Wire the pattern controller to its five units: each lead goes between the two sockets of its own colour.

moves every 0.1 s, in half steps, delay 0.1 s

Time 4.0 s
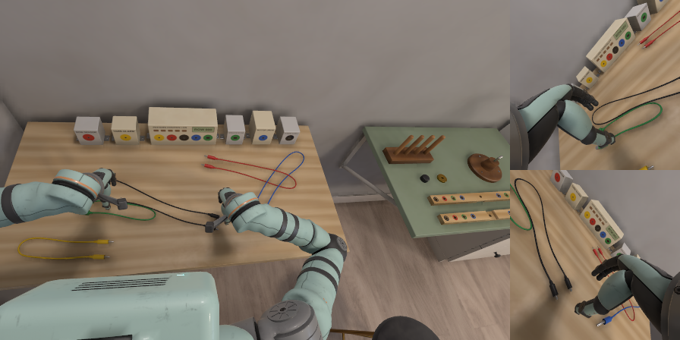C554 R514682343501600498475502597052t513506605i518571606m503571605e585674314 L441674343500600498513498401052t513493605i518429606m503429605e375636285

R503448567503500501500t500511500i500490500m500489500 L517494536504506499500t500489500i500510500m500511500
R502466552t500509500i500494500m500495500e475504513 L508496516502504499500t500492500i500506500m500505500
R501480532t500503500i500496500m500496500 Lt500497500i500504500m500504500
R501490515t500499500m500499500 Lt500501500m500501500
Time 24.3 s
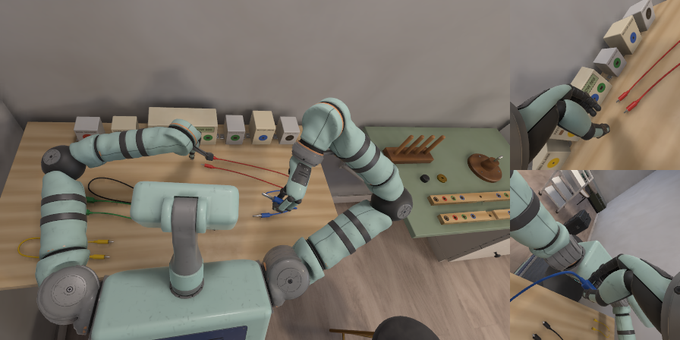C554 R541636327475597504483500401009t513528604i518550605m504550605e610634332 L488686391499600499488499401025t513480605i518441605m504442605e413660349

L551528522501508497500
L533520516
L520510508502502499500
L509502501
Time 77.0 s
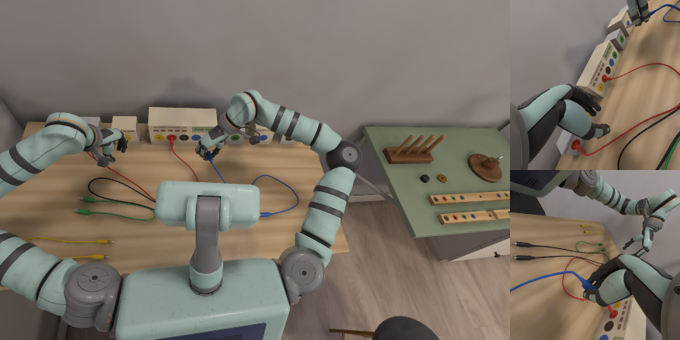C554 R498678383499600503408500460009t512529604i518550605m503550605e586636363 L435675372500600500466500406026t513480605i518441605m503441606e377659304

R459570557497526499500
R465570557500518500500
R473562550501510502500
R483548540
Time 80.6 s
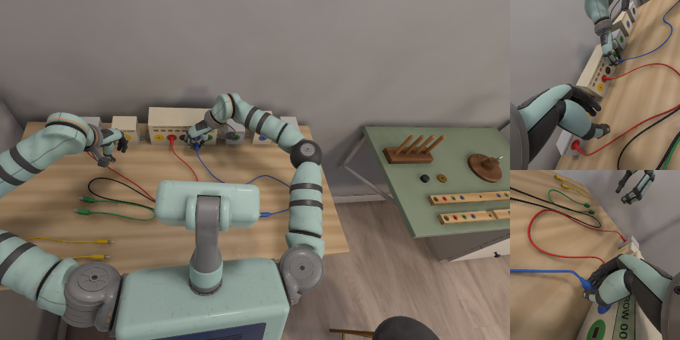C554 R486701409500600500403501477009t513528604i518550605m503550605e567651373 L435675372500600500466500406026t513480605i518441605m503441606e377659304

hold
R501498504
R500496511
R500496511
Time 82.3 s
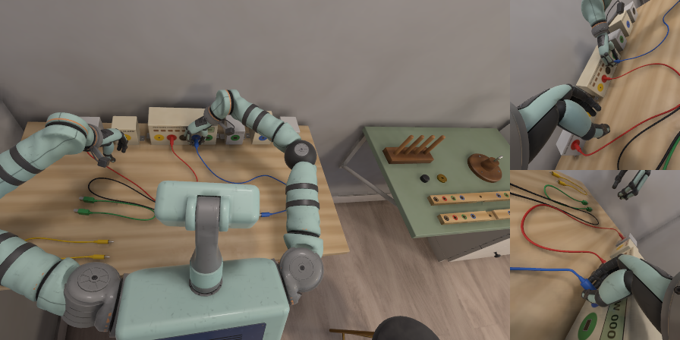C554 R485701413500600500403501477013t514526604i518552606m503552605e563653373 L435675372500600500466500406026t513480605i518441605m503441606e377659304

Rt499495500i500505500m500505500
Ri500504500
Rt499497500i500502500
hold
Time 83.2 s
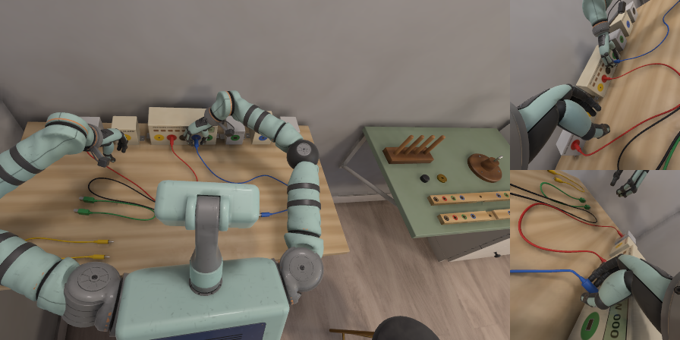C554 R486701412501600500401501483022t513522605i518557606m503557606e565652373 L435675372500600500466500406026t513480605i518441605m503441606e377659304

R506498481500530500500
R505496483499526503500
R503496490499516503500
R502498495
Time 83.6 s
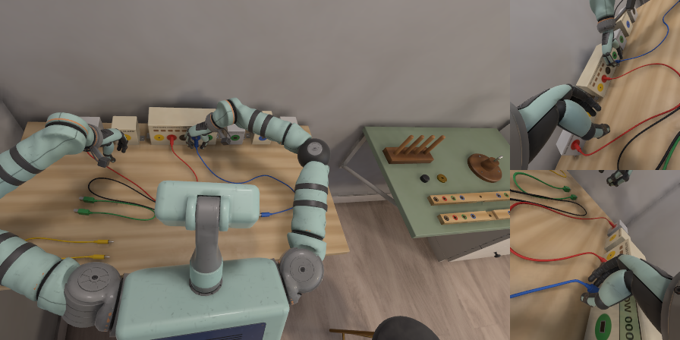C554 R486701409500600500400500506022t513522605i518557606m503557606e571646371 L435675372500600500466500406026t513480605i518441605m503441606e377659304

hold
hold
Rt500506500i499494500m500494500
hold
Ri500493500m500494500
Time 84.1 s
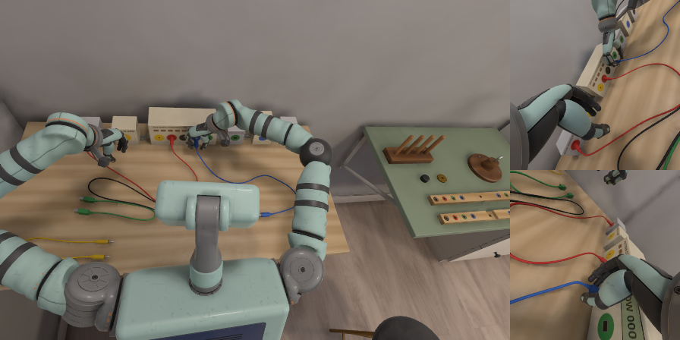C554 R486701408500600500400500508020t513523605i518555606m503556606e572646371 L435675372500600500466500406026t513480605i518441605m503441606e377659304

Rt500505500i500493499m500500499
Rt500504500i500493500
Rt500505500i500494500
Rt500501500m500499500
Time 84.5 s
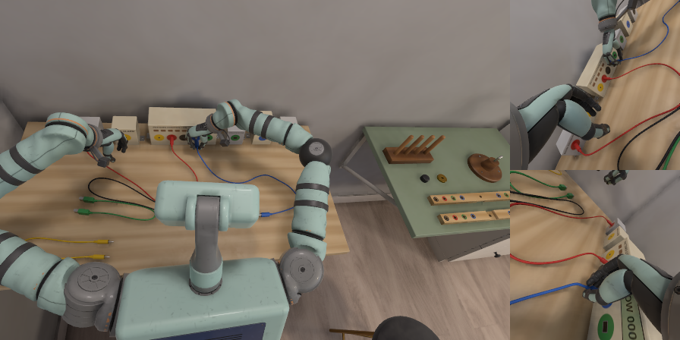C554 R486701408500600499400500508009t513529605i518547606m503554606e571646371 L435675372500600500466500406026t513480605i518441605m503441606e377659304

Rt500507497i500495497m501495498
Rt501515494i499491495m501493498
Rt502522491i498486493m501490497
Rm500491497
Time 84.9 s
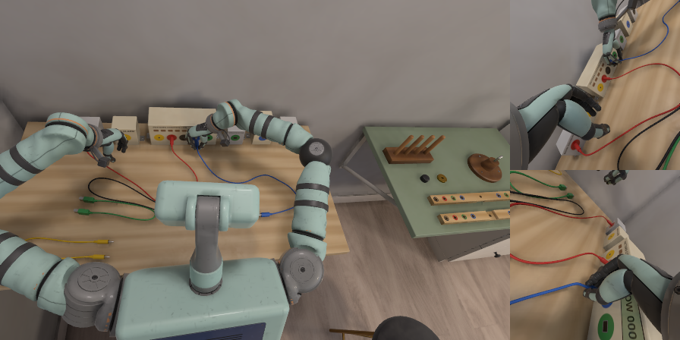C554 R486701408500600499400500508006t513531604i518545605m504553605e571646371 L435675372500600500466500406026t513480605i518441605m503441606e377659304

R502496499502500499500
R502496506
R502498512
R500498519
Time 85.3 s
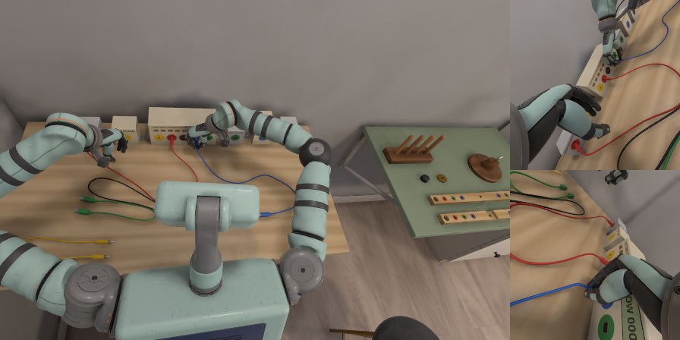C554 R486701408500600500400500507005t512531604i514544605m503552605e571646371 L435675372500600500466500406026t513480605i518441605m503441606e377659304

R500496523
R501498527
R501498532
R500496530
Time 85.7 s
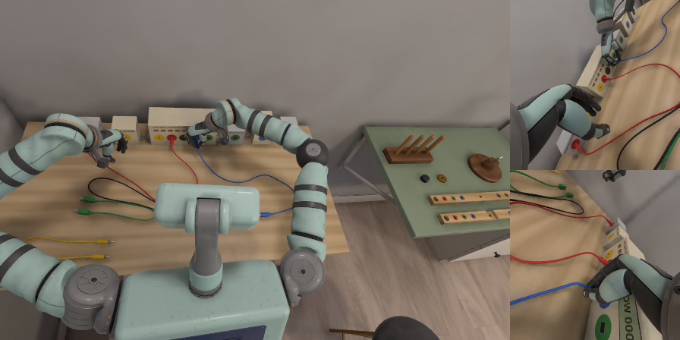C554 R486701410500600499400501507004t514530605i515543604m504551605e569647371 L435674372500600500466500406026t513480605i518441605m503441606e377659304

R502496523
R504494524
hold
hold
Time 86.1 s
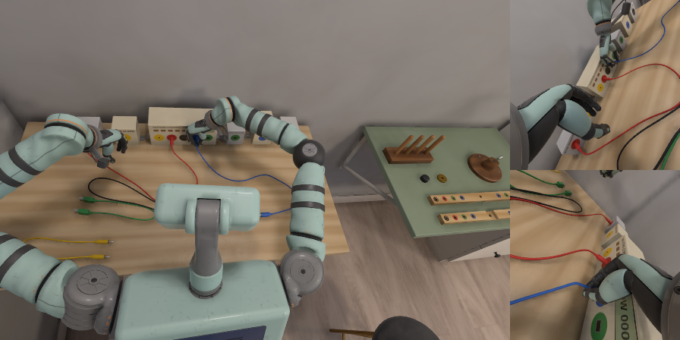C554 R485701412501600499400501507004t514530605i515542604m504551605e567649372 L435674371500600500466500406026t513480605i518441605m503441606e377659304

R506494511t501519493i501491496m500495498
R508494499t499508497i502500499m500500499
R508494493t499495499i502511500m500506500
R507488491t499490500i502514500m500507500
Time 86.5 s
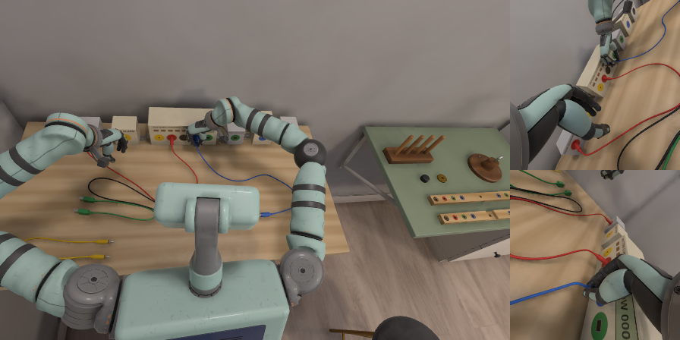C554 R485702411500600500400500507005t514530605i516544605m504552605e569648372 L435675372500600500466500406026t513480605i518441605m503441606e377659304

R505468492t499488500i501514500m500506500
R501450491t499492500
R494438496t500497500i500503500m500501500
R489434498
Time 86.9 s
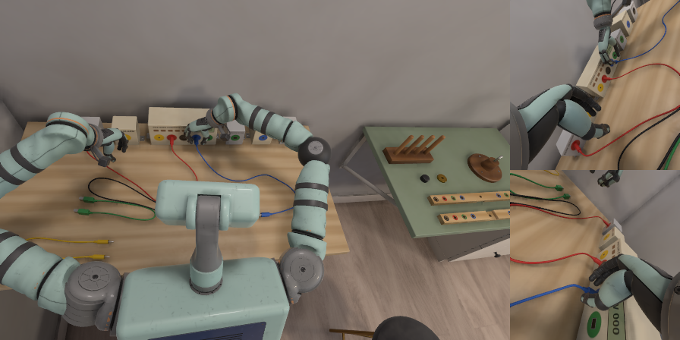C554 R486696411500600500400500508026t513520604i518559605m504559605e570644370 L435675372500600500466500406026t513480605i518441605m503441606e377659304

R487444498i500499500m500499500
R489458500
R496474499
R499486498500500500500
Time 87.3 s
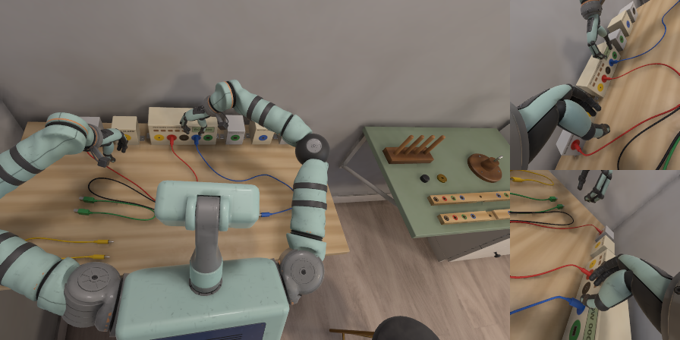C554 R483684411500600500400500508027t513520604i518559605m504559605e566639369 L435675372500600500466500406026t513480605i518441605m503441606e377659304

hold
hold
hold
R516494490 L489502500501498502500t500501500i500499500m500499500
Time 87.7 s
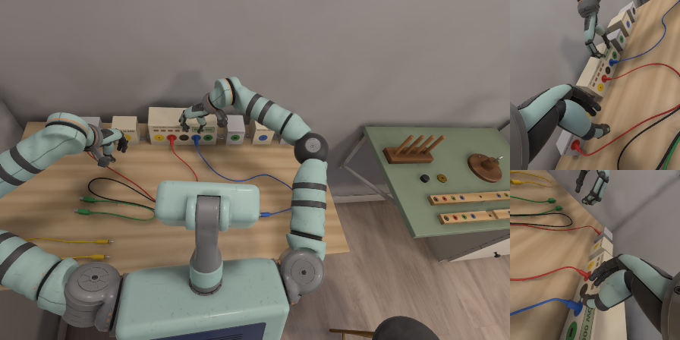C554 R483683411501600500400501508027t513520604i518559605m504559605e565639368 L435675372500600500466500406026t513480605i518441605m503441606e377659304

R531490480 L472510504502494506500
R552486466 L450520508504486511500
R570482453 L428530511505480515500
R581480447 L416536513505476519500
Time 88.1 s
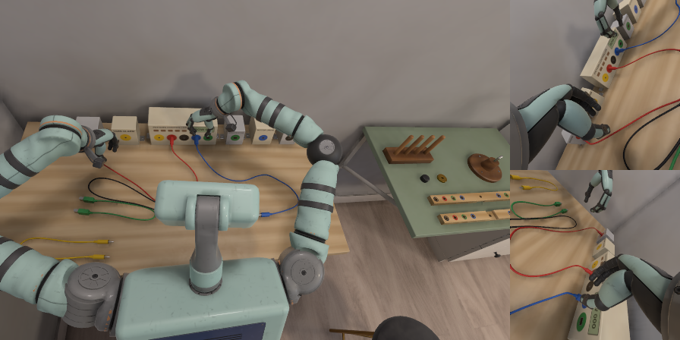C554 R491681406500600500400500508027t513520604i518559605m504559605e574637366 L426679374494600502473500404028t513481605i518441605m503440606e376659300

R585478446 L412538515504474522500
R587480447 L414540516503476520500
R587480447 L421540516502478518500
R585480446 L440530511501484515500
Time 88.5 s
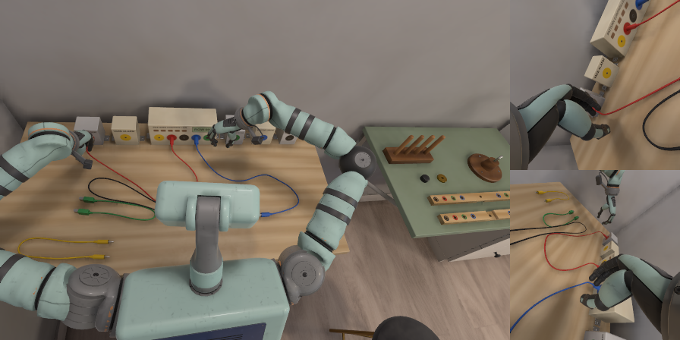C554 R509677394500600501400500508027t513520604i518559605m504559605e594634358 L406688378480598502491500400028t513481605i518440605m503440606e375658292

R583478447 L463518505501492508500
R575480454 L484506502
R562484461498500501500
R543488472
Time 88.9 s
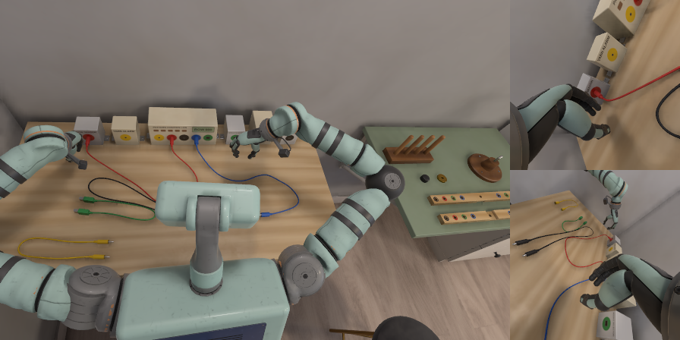C554 R526673383500600501400499508027t513520604i518559605m504559605e610635347 L399692380475597501496500400028t513481605i518440605m503440606e374659291

R526492484 L501498497
hold
R503496497
hold
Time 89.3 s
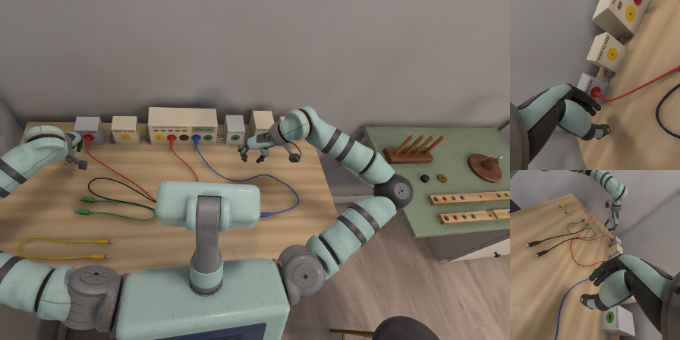C554 R531672380499600500400499508027t513520604i518559605m504559605e616637342 L399692380475597501496500400028t513481605i518440605m503440606e374659291

hold
B499499500
B492495500
B479489500
B466482500
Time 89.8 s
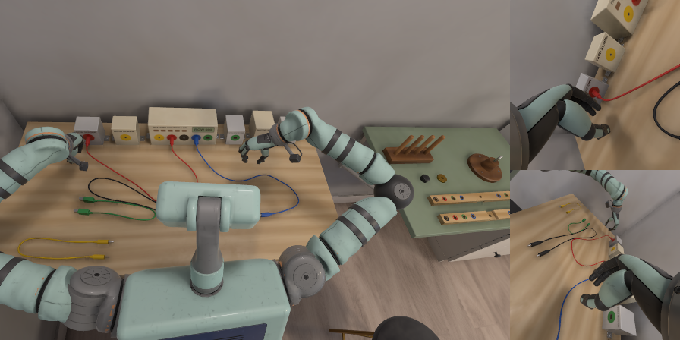C554 R532673379500600499400500508027t513520604i518559605m504559605e617637341 L400693378475597500496499400028t513481605i518440605m503440606e375659289

B458478500
B458478500
B465481500
B476487501
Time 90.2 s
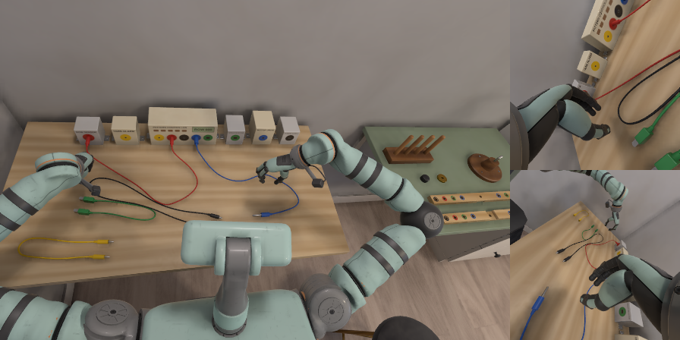C554 R546671361499600501400499508027t513520604i518559605m504559605e629637325 L414691360474597502496501400028t513481605i518440605m503440606e387658274

hold
hold
hold
hold
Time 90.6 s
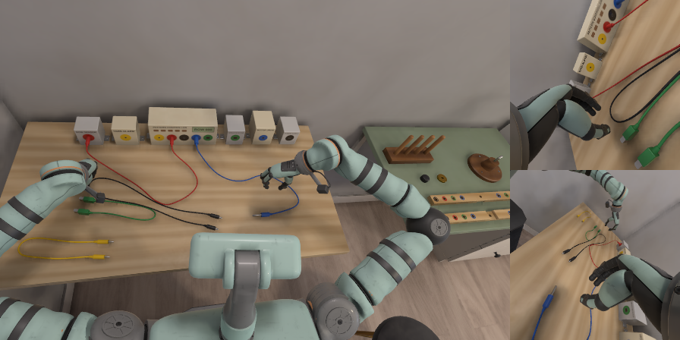C554 R547673359500600500400500508027t513520604i518559605m504559605e632637321 L415693358475597501496500400028t513481605i518440605m503440606e391660269

hold
hold
hold
hold
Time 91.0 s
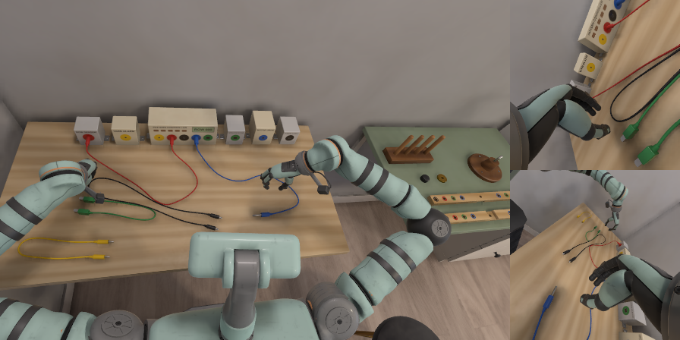C554 R548672358499600500400499508027t513520604i518559605m504559605e632637320 L416692357474597501496500400028t513481605i518440605m503440606e391659269

hold
hold
L500510487509498501500
L497526480517498500500
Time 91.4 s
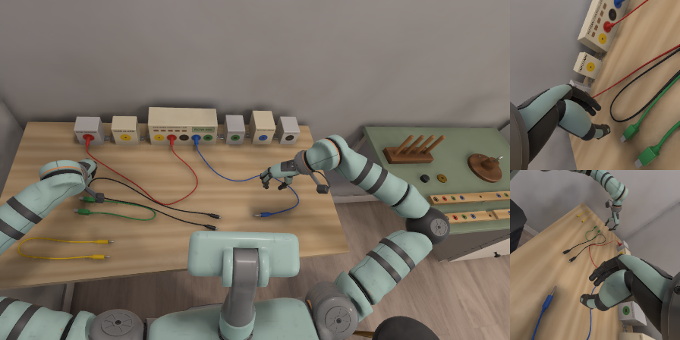C554 R547672359500600500400500508027t513520604i518559605m504559605e632637320 L416692358474597502497501400028t513481605i518440605m503440606e391659269

L496536476519498500500
L496544476519498500500
L500546481513500500500
L500540487508500499500
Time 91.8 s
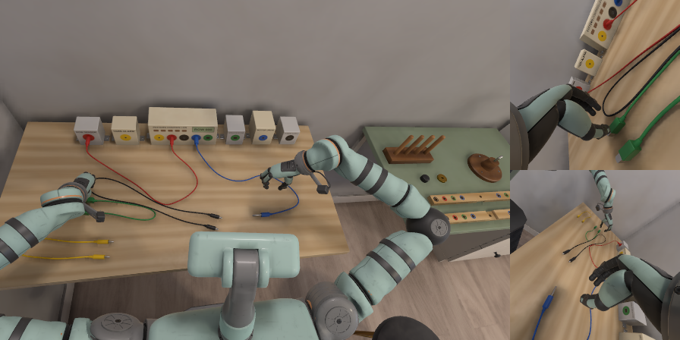C554 R547672359500600500400500508027t513520604i518559605m504559605e632637320 L415702353474595515498515401028t513481605i518440605m503440606e392652258

L500532494
L501522496
L501512497
L501504497
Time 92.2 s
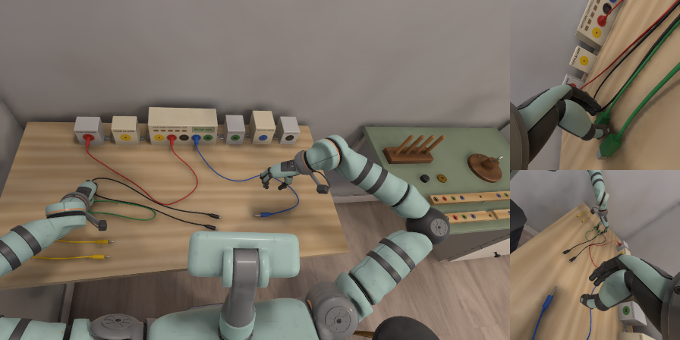C554 R547672359500600500400500508027t513520604i518559605m504559605e632637320 L415709352475595517498517402028t512481605i518440605m503440606e392651257

L499504498
hold
Lt502501500
hold
Lt502498501i500503500m500504500
Lt502496501i500505500m500506500
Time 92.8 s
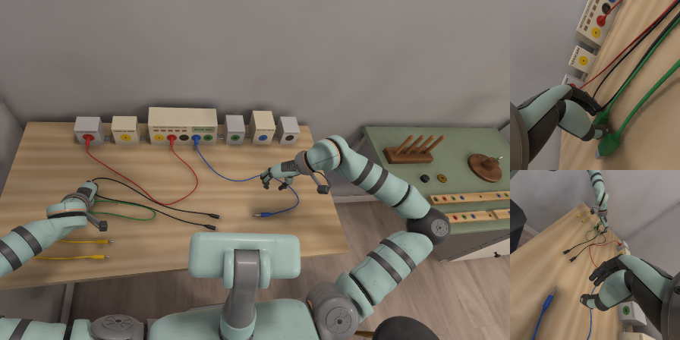C554 R547672359499600500400499508027t513520604i518559605m504559605e632637321 L415709352475595517498517401027t511480604i518440605m503440606e392652258

Li500505500
Lt501494500i500506500m500506500
Lt501493500i500506500m500506500
Lt502493500i500506500m500506500
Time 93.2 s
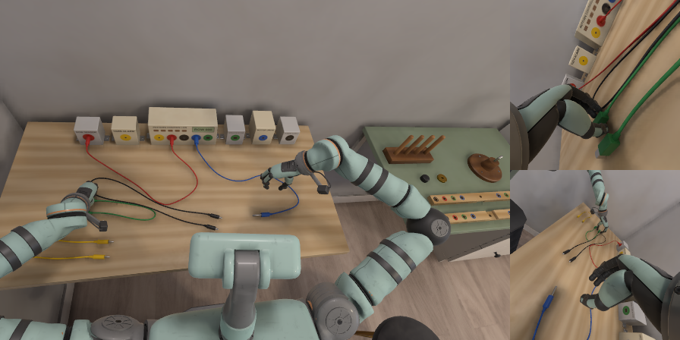C554 R548672358499600500400499508027t513520604i518559605m504559605e632637321 L415709352474595517498517401019t511478605i518446606m503446606e392652258

Lt502493500i500506500m500506500
Li500506500m500502500
Lt502492497i500504498m501503498
Lt504480493i499512495m501508496
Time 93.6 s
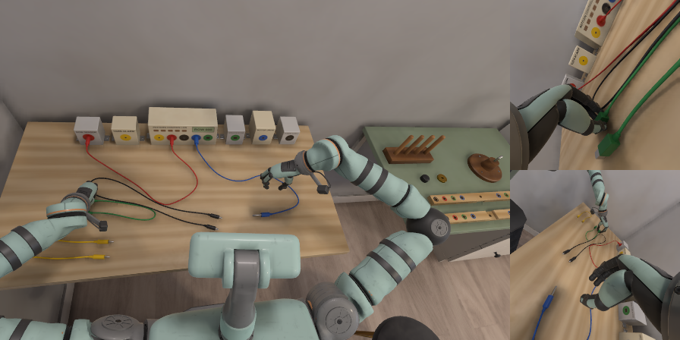C554 R547672359499600500400499508027t513520604i518559605m504559605e632637321 L415709352475595517498517401010t511474605i518451606m503451607e392652258

Lt506469485i498518490m501511494
Lt506466483i498520490m500512494
Li498520490m500513494
L499500498
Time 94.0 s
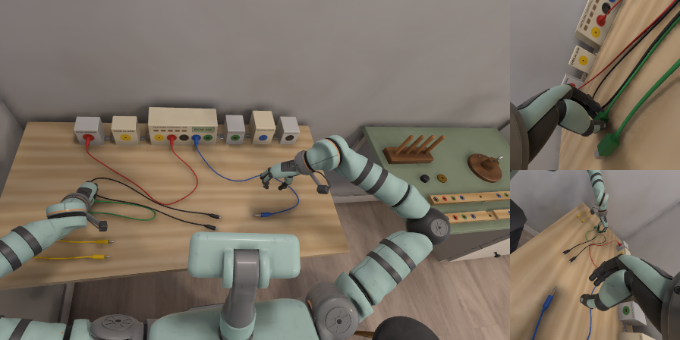C554 R547672359499600500400499508027t513520604i518559605m504559605e632637320 L415709352475595517498517401007t511472604i519453605m504451606e392652258

Lt507467483
Li499521489
L497500499501500502500
hold
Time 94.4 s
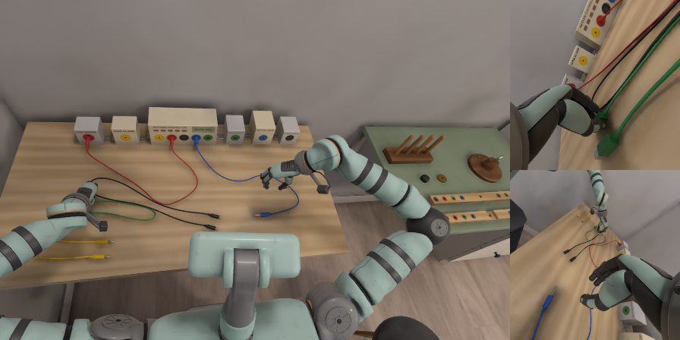C554 R547672359499600500400499508027t513520604i518559605m504559605e632637320 L415709352475595517498517402007t510471604i517453605m502452606e392652258

hold
hold
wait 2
L499490498
L500478500
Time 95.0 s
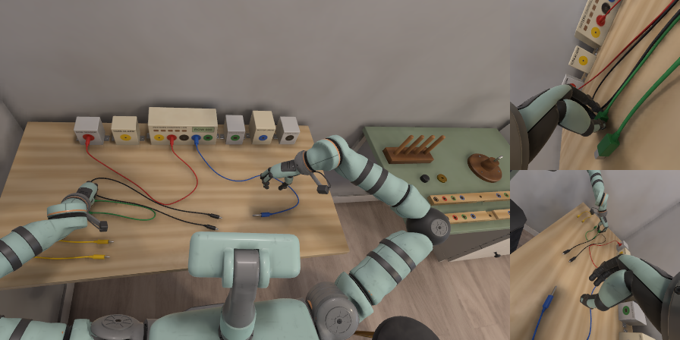C554 R547672359499600500400499508027t513520604i518559605m504559605e632637320 L415709352474595517498517402007t510472604i519453605m502452606e392652258

L503458501496504499500t506470486i498519491
L508442504489508500500t505476490i498515493m502510495
L514436510480518503500
L521436516472526504500t504476490
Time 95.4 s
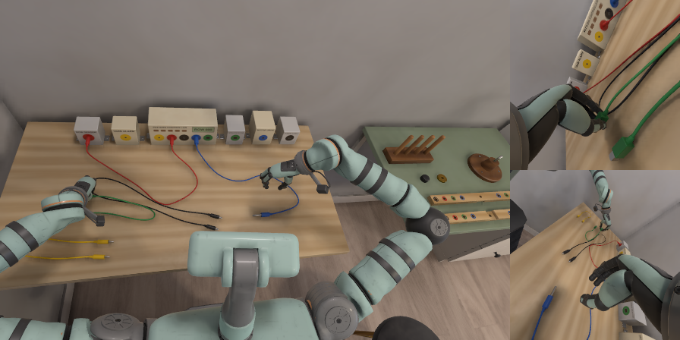C554 R547672359500600500400500508027t513520604i518559605m504559605e632637320 L415701353475596514495513401007t511472605i517452605m502452606e392651257

L526448518465532504500t504474489i499516493
L528462520464534507500t504471486i499518491m502511494
L530472519465534510500t505468484i499520490m502512494
L531478516464532513500t505467483i499521489
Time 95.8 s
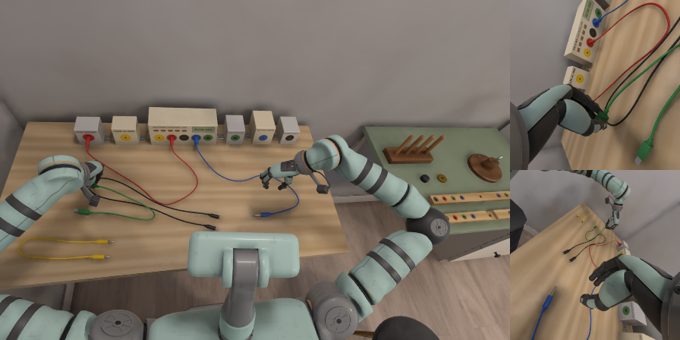C554 R547672359500600500400500508027t513520604i518559605m504559605e632637320 L420690357472596496472488405007t511472605i517453605m503452605e391662273

L531484516466532517500
L532488518468532518500
L533490520471532519500
L530492519473530520500
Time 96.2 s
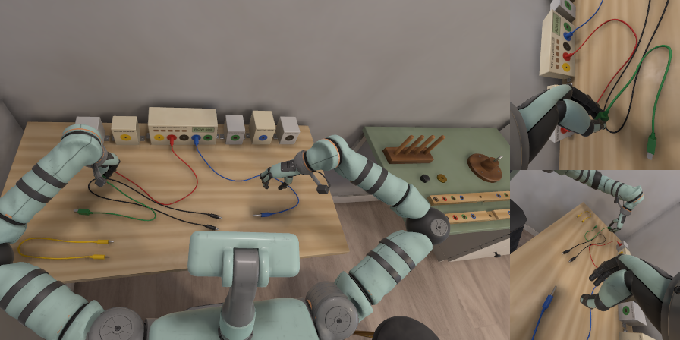C554 R547672359500600500400500508027t513520604i518559605m504559605e632637320 L427687361459589480453461421007t511472605i518453605m506452606e398663293

L524494513482520515500
L517494507490512508500
L509496501t506470485i498518491
Lt505476490i498514494m498510495
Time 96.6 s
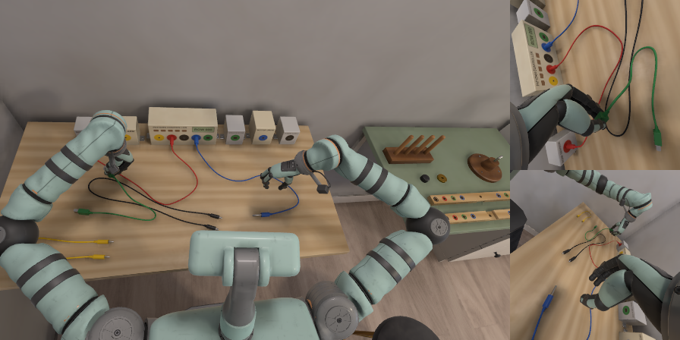C554 R547672359500600500400500508027t513520604i518559605m504559605e632637320 L432686364445580476446444437007t510472604i518453605m506452606e405661304

hold
L499498498501500502500
hold
hold
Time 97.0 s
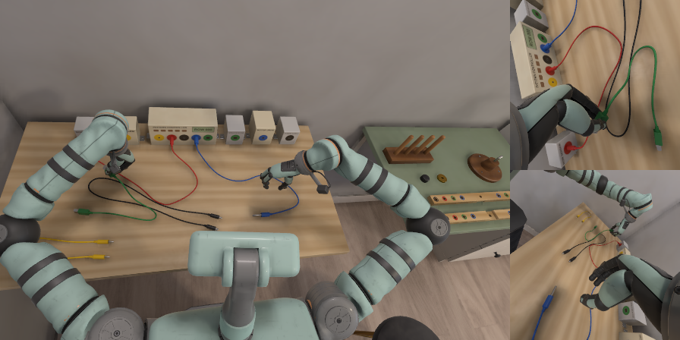C554 R547672359500600500400500508027t513520604i518559605m504559605e632637320 L432686364445580476446444438007t511472605i515452605m503453605e405661304

L501496497 B500499500
B502493500
B506482500
Lt502476490i502516493m501508497 B510470500
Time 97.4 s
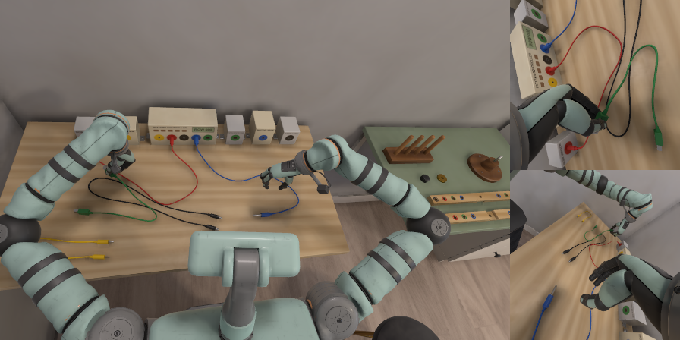C554 R548672359500600500400500508027t513520604i518559605m504559605e633637321 L433686364445580476446444437007t512472605i515452605m503453605e406661305

B514459500
B517450499
B518445499
Li498515494m501510495 B519444500
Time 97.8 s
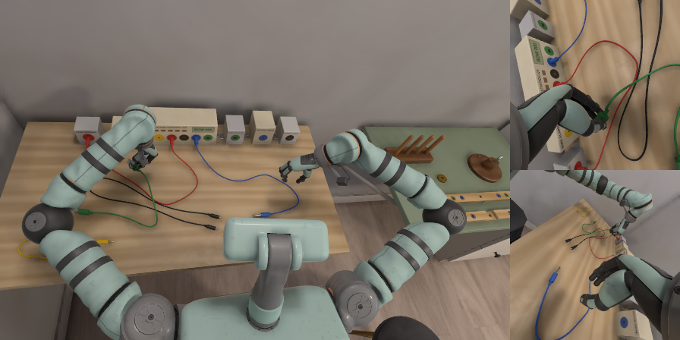C554 R565672368500600500400500508027t513520604i518559605m504559605e650637329 L450686374445580476446444438007t511472605i518453605m503452606e423661314

B518445500
B517449500
Lt503476490i501516493 B515456499
B511466499
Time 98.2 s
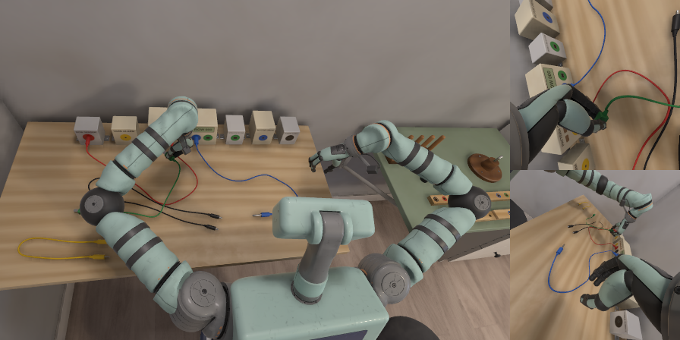C554 R588672380499600500400499508027t513520604i518559605m504559605e672637341 L473686386444580476446443438007t511472604i515452606m504452606e445661325

B507478500
B503491500
hold
hold
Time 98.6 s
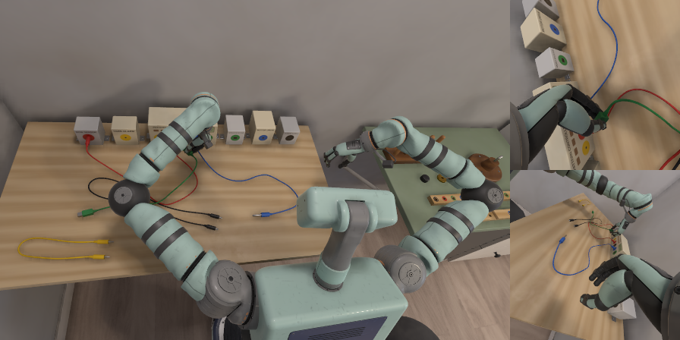C554 R598672385499600500400499508027t513520604i518559605m504559605e682637347 L483686391444579476446443438007t510472604i517453605m504452606e455661330

hold
hold
hold
hold
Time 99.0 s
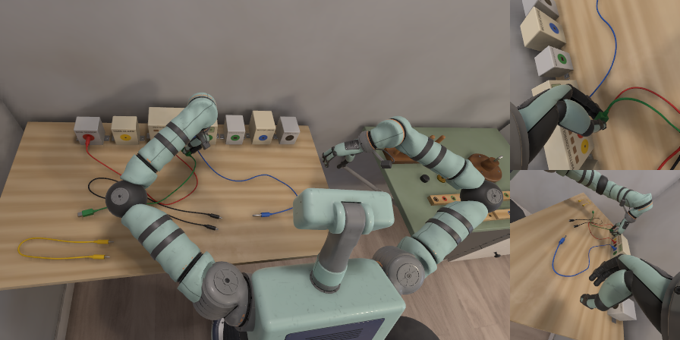C554 R597672385500600500400500508027t513520604i518559605m504559605e682637346 L482686391445580476446444438007t510472604i517453605m504452606e455661331

hold
L504498501495506504500
L515502505491512510500
L524504508483520517500
